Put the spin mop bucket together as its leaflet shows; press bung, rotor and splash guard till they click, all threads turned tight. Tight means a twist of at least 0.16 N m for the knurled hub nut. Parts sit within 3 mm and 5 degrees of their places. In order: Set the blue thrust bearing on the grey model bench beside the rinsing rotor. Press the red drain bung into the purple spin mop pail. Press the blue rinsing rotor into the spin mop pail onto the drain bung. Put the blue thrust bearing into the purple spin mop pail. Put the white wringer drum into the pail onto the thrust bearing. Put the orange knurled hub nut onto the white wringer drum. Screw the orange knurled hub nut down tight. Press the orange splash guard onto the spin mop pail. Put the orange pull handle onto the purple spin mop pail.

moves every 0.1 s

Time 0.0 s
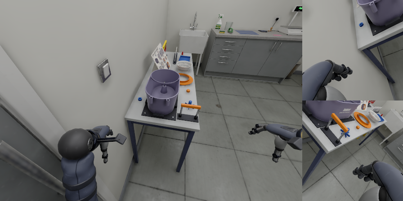C540 R612613317500600500489500599096t515488623i521606624m504606625r487607622l472604602e615609228 L455616317500600500511500401096t515512623i521394624m504394625r487393622l472396602e451633250

hold
B500500497
B500500489
B500500477
R501500499 B500500465
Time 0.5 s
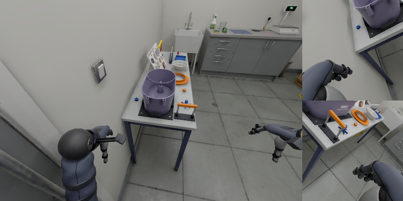C540 R612613317500600500489500599096t515488623i521606624m504606625r487607622l472604602e615608229 L455616317500600500511500401096t515512623i521394624m504394625r487393622l472396602e451633249

B500500455
R501500499 L501500500 B500500446
L501500500 B500500438
R500500499 B500500432
B500500427
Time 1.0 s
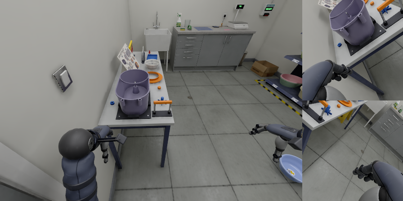C540 R612613317500600500489500599096t515488623i521606624m504606625r487607622l472604602e615609230 L455616318500600500511500401096t515512623i521394624m504394625r487393622l472396602e451633249

B500500424
B500500422
B500500422
L500500500 B500500423
B500500426
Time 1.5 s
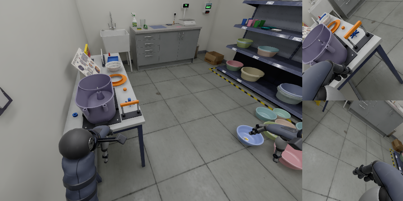C540 R612613317500600500489500599096t515488623i521606624m504606625r487607622l472604602e615609230 L455616318500600500511500401096t515512623i521394624m504394625r487393622l472396602e451633249

B500500431
B500500438
B500500446
B500500455
B500500465
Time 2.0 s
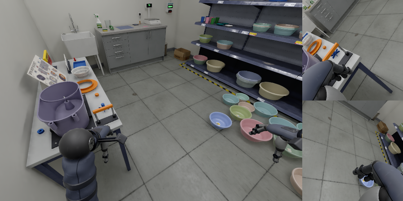C540 R612613317500600500489500599096t515488623i521606624m504606625r487607622l472604602e615609229 L455616318500600500511500401096t515512623i521394624m504394625r487393622l472396602e451633249

L499500500 B500500476
R499500501 B500500488
L498500499 B504500497
R499499501 B515500500
R499500502 B530500501
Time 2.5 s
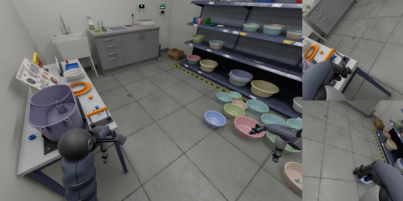C540 R612613318500600501489499599096t515488623i521606624m504606625r487607622l472604602e615609228 L455616318500600501511501401096t515512623i521394624m504394625r487393622l472396602e451633250

B544500501
B552500501
B555500500
B552500500
B544500500
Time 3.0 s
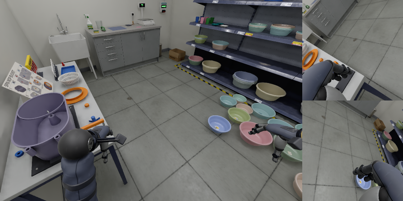C540 R612613317500600500489500599096t515488623i521606624m504606625r487607622l472604602e616608224 L455616317500600500511500401096t515512623i521394624m504394625r487393622l472396602e452633247

B532500500
B516500500
hold
hold
L500498497
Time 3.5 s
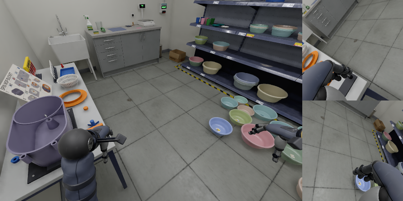C540 R612613317500600500489500599096t515488623i521606624m504606625r487607622l472604602e615609229 L455616318500600500511500401096t515512623i521394624m504394625r487393622l472396602e451633251

hold
hold
hold
hold
hold
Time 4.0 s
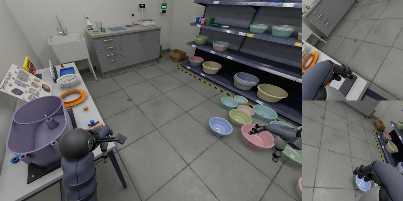C540 R612613317500600500489500599096t515488623i521606624m504606625r487607622l472604602e615609228 L455616318500600500511500401096t515512623i521394624m504394625r487393622l472396602e451633250

hold
Li501500500r500513502l500503502
Li502500500m501500500r500540494l502524507
Li502500500m502500500r502561468l506556494
Lr503551450l507561465
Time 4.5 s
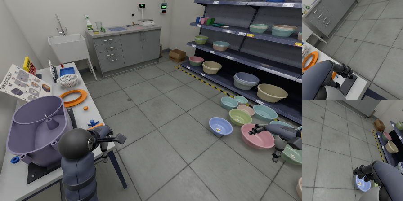C540 R612613317500600500489500599096t515488623i521606624m504606625r487607622l472604602e615609228 L455616318500600500511500401096t515512623i523394624m505394625r488448604l476439605e451633250

Lr502524453l504538454
Lr501505474l501510464
Ll500499488
Lt500499501i501503501m500502500r500500497l501499495
L491505498t500490501i501513501m500510500r500500499e486503495
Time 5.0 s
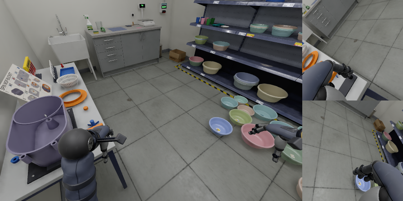C540 R612613317500600500489500599096t515488623i521606624m504606625r487607622l472604602e615609228 L454616317500600500510500401096t515511623i524396625m506395625r490460566l479461561e451633250

L479512496t500489501i500515501m500512500e466505487
L465518492t500485501i500512500m500512500e449505476
L456521488t500487500i500510500m500512500e438502464
L452522484t500487500i500511500m500512500e439496455
L452520481t500489500i500509500m500512500e456494451
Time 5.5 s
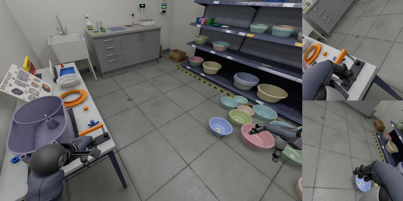C540 R612613317500600500489500599096t515488623i521606624m504606625r487607622l472604602e616609228 L434627311500600500510500401059t515490624i524418626m506415625r490460566l479461560e425634235

L452517478t500490500i500503500m500504500r500500499l500500499
L452515477t500501500i500501500r501500500
L452514476500500501500t500495499i500505499m500504499r500500499
L452514476500500502500t501478496i499514498m500514497r500499498l500500498
L451512476500500504500t500499500i500501500m500501500r499500500l500500501
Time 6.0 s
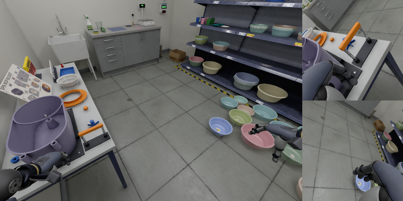C540 R612613317500600500489500599096t515488623i521606624m504606625r487607622l472604602e615609228 L407634299498600500510500401031t516474623i523428624m506427624r490459564l478461558e414629210

L451511476499500505500i500496501m500498501r500500501l500500501
L451509478499500506500e494488474
L450509481499500508500i500497500
L449509484499500509500
L448509487499500510500
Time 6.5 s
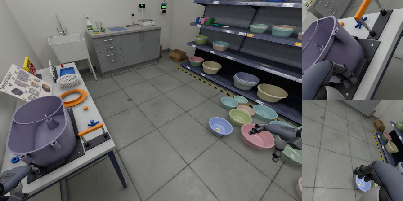C540 R612613317500600500489500599096t515488623i521606624m504606625r487607622l472604602e615609228 L379639288485599499510500400048t515485624i524421625m506422625r490460566l478461560e410622196

L448509493499500510500
L448508499499500510500
L500500498500500499500
hold
L501504497501500498500
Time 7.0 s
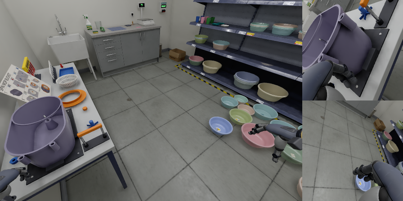C540 R611614317499600500489500599096t515488623i521606624m504606625r487607622l472604602e614608226 L370640287479598498510500400048t515485624i524421625m506422625r490460566l478461560e405620193

hold
hold
hold
Le505504504
Le508507507
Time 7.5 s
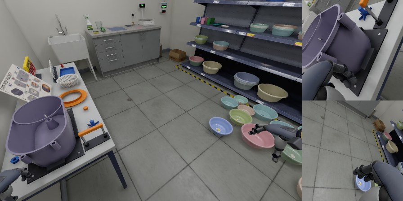C540 R612613317500600500489500599096t515488623i521606624m504606625r487607622l472604602e615609227 L372641287481598499510501400048t515485624i524421625m506422625r490460566l478461560e409621195

Le509508508
R501501500 L501500502
hold
hold
hold
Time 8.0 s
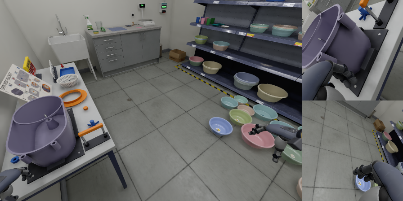C540 R612613317500600500489500599096t515488623i521606624m504606625r487607622l472604602e615609227 L372641288481598499510501400048t515485624i524421625m506422625r490460566l478461560e411623197

hold
Le508507508
Le520516519
Le526520526
Le527518529
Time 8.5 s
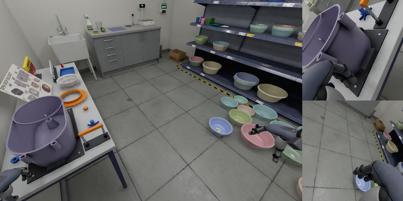C540 R612613317500600500489500599096t515488623i521606624m504606625r487607622l472604602e615609227 L372641288481598499510501400048t515485624i524421625m506422625r490460566l478461560e418629204

L500500500e525515530
R500500500 Le517509521
hold
hold
hold
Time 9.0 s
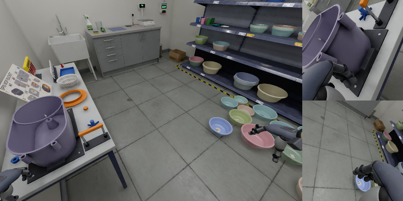C540 R612613317500600500489500599096t515488623i521606624m504606625r487607622l472604602e615609227 L372641288481598499510501400048t515485624i524421625m506422625r490460566l478461560e425633212

L489502499500500501500
L477504498500500503500
L465505502499500505500
L458506508499500506500
L456506515499501506500
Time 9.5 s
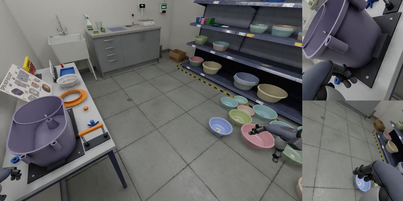C540 R612613317500600500489500599096t515488623i521606624m504606625r487607622l472604602e615609227 L355644290474596498510500400048t515485624i524421625m506422625r490460566l478461560e417631214

L457506521499501506500e475494521
L460506525500500506500
L462506528500500505500
L465506530500500504500
L468506530500500503500
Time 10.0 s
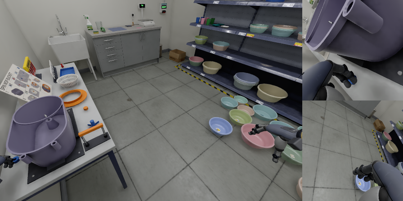C540 R612613317500600500489500599096t515488623i521606624m504606625r487607622l472604602e615609227 L334647304466594497509500400048t515485624i524421625m506422625r490460566l478461560e404626226

L476506526
L484504519
L493501510
L498500503
hold
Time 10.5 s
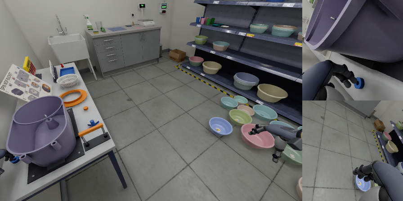C540 R612613317500600500489500599096t515488623i521606624m504606625r487607622l472604602e615609227 L328649310465594497509500400048t515485624i524421625m506422625r490460566l478461560e398623234

hold
L494505509
L488510518
L485512522
L485514521
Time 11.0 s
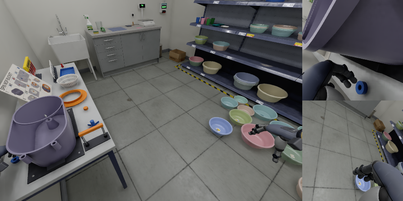C540 R612613317500600500489500599096t515488623i521606624m504606625r487607622l472604602e615609227 L323653318465594497509500400048t515485624i524421625m506422625r490460566l478461560e395621240

L486514518
L489515515
L492516512
L494516510
L496515507
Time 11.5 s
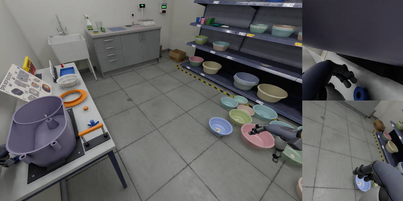C540 R612613317500600500489500599096t515488623i521606624m504606625r487607622l472604602e615609227 L318661325465594497509500400048t515485624i524421625m506422625r490460566l478461560e392616248

L497513504
L499508502
hold
hold
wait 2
L500502499t500495500i500504500m500504500
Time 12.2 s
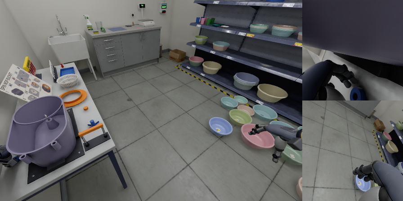C540 R612613317500600500489500599096t515488623i521606624m504606625r487607622l472604602e615609227 L317664326465594497509500400048t515485624i523422625m506422625r490460566l478461560e392615250

L499503499t500494500m500505500
Li500505500
Lt500496500m500505500
Lt500496500i501505500m500505500
Lm501505500
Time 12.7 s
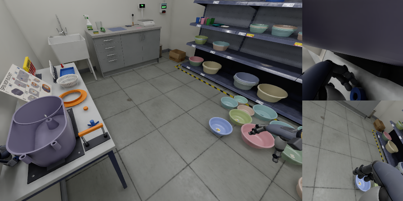C540 R612613317500600500489500599096t515488623i521606624m504606625r487607622l472604602e615609227 L317664326465594498509501400034t515477624i523425625m506430625r490460566l478461560e392615250

Lt500496500i500505500m501505500
L500502498t500496500i500505500m500505500
L501495496t500501500i500505500m499500500
L503487494i500505500m500499500e503505495
L505480492i500505500
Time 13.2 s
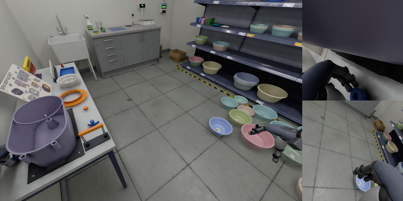C540 R612613317500600500489500599096t515488623i521606624m504606625r487607622l472604602e615609227 L318660324465594497509500400031t515477625i524431626m506431626r490460566l478461560e393616249

L509479488i500505500
L512480483t500498500i500501500m500501500
L515482478t501489498i500503499m500505498r500500499l501500499
L517482474t501481496i499506498m499508497r500500497l501500497
L520482471t502479494i499510497m499509496
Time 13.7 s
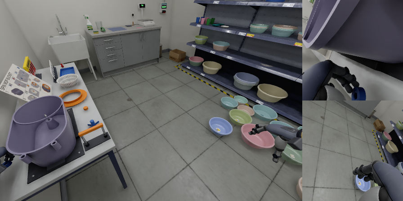C540 R612613317500600500489500599096t515488623i521606624m504606625r487607622l472604602e615609227 L326650313465593497509500400025t515474624i524432626m506435624r490460564l479461558e396622238

L524480467i498512497m500507498r500500497l501500497
L528476466i498514496m500508498r500500497l501500497
L529470468500500500500e515508475
L530466473501499500500m500509497r500500497l500500498
L531462482502498500500r500500497l500500498
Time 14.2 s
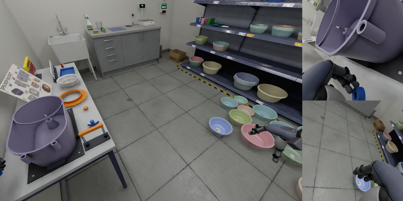C540 R612613317500600500489500599096t515488623i521606624m504606625r487607622l472604602e615609227 L341634297464593498510502401024t515473624i524432626m506435625r490460560l479461554e404627223

L533460490503497500500
L535461500503497500500t502482495m500508497r500499498l500499498
L536464510504497500500
L539470519504497499500
L541476525503498499500r499499499l500499499e503502526
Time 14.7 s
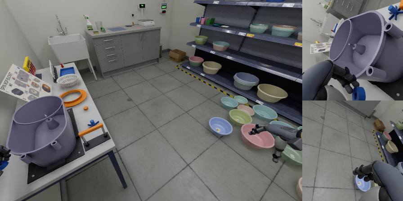C540 R612613317500600500489500599096t515488623i521606624m504606625r487607622l472604602e615609227 L361616300464593503515509402024t515473624i524433626m506435625r491459557l479460552e406628225

L542484528501499500500e505502527
L541491528501499500500e506502525
L533496523t502485496i498512496m500506497r500499499l500499499e506502519
L524499516t502483495i498513496m500507497e506501514
L512500508t502485497i498512497m500506498r500498499
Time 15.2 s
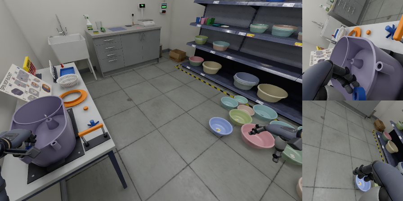C540 R612613317500600500489500599096t515488623i521606624m504606625r487607622l472604602e615609227 L379612312463593504516510402024t515474624i525433625m506435625r490458556l478458551e409629237

L504500503t502487497i498510497m500504498
hold
hold
hold
hold
B501500497
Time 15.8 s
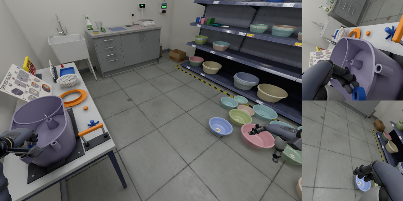C540 R612613317500600500489500599096t515488623i521606624m504606625r487607622l472604602e615609227 L379612313464593504516510402025t515474624i524433625m506435625r490457556l478458551e410629238

B504500487
B509500472
B514499457
R502501501 L501500503 B518499445
B521499436
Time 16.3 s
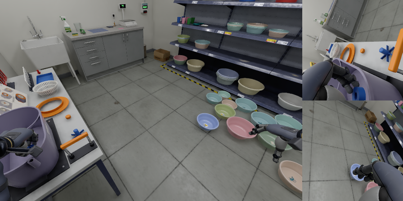C540 R612613317500600500489500599096t515488623i521606624m504606625r487607622l472604602e615609229 L379612313464593504516510402025t515474624i524433625m506435625r490457556l478458551e410629234

L501500501 B523499431
R500500499 B524498427
B524498427
B523499432
B521499440
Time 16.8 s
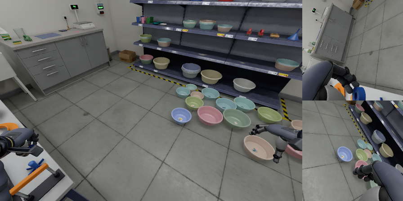C540 R612613316500600500489500599096t515488623i521606624m504606625r487607622l472604602e615609228 L379612313464593504516510402025t515474624i524433625m506435625r490457556l478458551e409629234

B518499447
Lt503487497m500504499 B514499458
B509500473
R499499500 L499499498 B504500488
R498499500 L498500497
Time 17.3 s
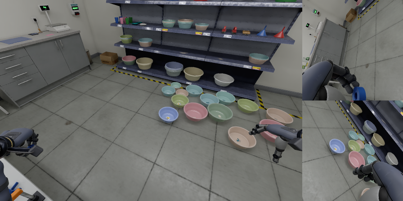C540 R612613317500600500489500599096t515488623i521606624m504606625r487607622l472604602e615609227 L379612313463593503516510402025t516474624i524433625m506436625r490457556l478458551e410629237

hold
hold
hold
hold
hold
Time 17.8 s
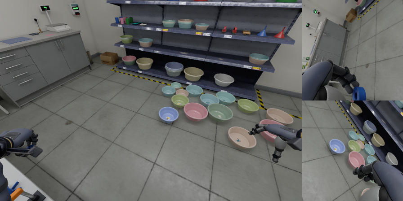C540 R612613317500600500489500599096t515488623i521606624m504606625r487607622l472604602e615609227 L379612312464593504516510402025t516474624i524433625m506436625r490457556l478458551e410629237

hold
L495506499500495501500
L489513498500490501500
L482517497499486501500
L475517495499483502500
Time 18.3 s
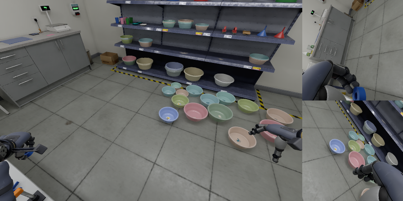C540 R612613317500600500489500599096t515488623i521606624m504606625r487607622l472604602e615609227 L373618311462593497532510406025t516474624i524433625m506436625r490457556l478458551e412630236

L472517494499482503500
L472517495499482503500t501485496i497511497
L472517495499482502500t501483496i497512497m500504499
L472517495499482502500t502481495i498513496m500505498
L473518495499481502500i498514496m500506498
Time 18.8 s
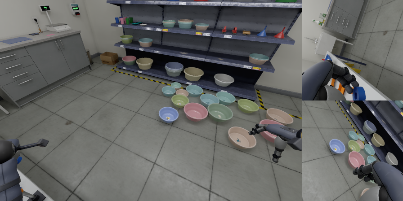C540 R612613317500600500489500599096t515488623i521606624m504606625r487607622l472604602e615609227 L357627308462591482561510422024t516473624i524432626m506435625r490457556l478458551e414631236

L473518495498481502500
L473518496498482502500
L472519496498482502500
L472519495498482502500
L472519495498482502500
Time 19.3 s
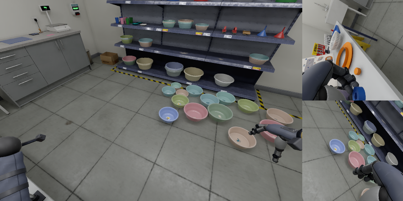C540 R612613317500600500489500599096t515488623i521606624m504606625r487607622l472604602e615609227 L343637304469589467584510447024t516473624i523432626m506435625r490457556l478458551e414630243

L473518495498482502500
L473518495498482502500
L472518495498482501500
L472518495498482501500
L471518495498482501500
